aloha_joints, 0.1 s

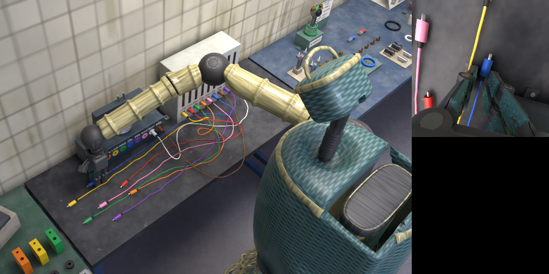R joints 98 -10 65 70 -73 -67 -13, 723 336 843, 1 2 -100, 100 -2 1, 22. Torso joints 641. Base. Camera -266 881 2312, 44 -51 -74, -70 -71 7
[1.703, -0.177, 1.139, 1.224, -1.279, -1.170, -0.235, 0.19, 0.641, 0.000, 0.000, 0.000]

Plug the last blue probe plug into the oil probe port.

[1.698, -0.180, 1.132, 1.220, -1.280, -1.164, -0.236, 0.19, 0.641, 0.000, 0.000, 0.000]
